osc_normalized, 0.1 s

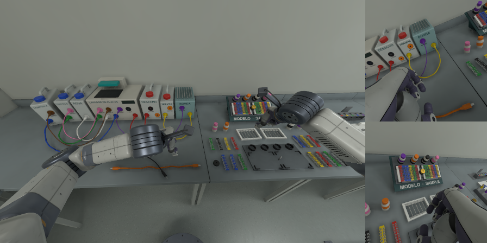R 530 -344 195, 19 22 -96, 74 -67 -1, 13, tips 17 27 106, 17 67 108, 6 44 74, -10 40 66, -21 39 59. L 426 26 167, 3 -29 -96, -99 -12 0, 13, tips 17 -27 106, 17 -67 107, 7 -43 74, -10 -40 66, -21 -39 59. Base. Head 0 43. Camera 133 -3 581, 73 0 -68, 0 -100 0

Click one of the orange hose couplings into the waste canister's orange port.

[0.000, 0.000, 0.000, 0.000, 0.000, 0.000, 0.71, 0.000, 0.000, 0.000, 0.000, 0.000, 0.000, 0.000, 0.000, 0.000, 0.000, 0.000, 0.000, 0.000, 0.000, 0.000, 0.000, 0.000, 0.000, 0.000, 0.000, 0.000, 0.73, 0.000, 0.000, 0.000, 0.000, 0.000, 0.000, 0.000, 0.000, 0.000, 0.000, 0.000, 0.000, 0.000, 0.000, 0.000, 0.003, -0.068, -0.044, 0.000, 0.000]
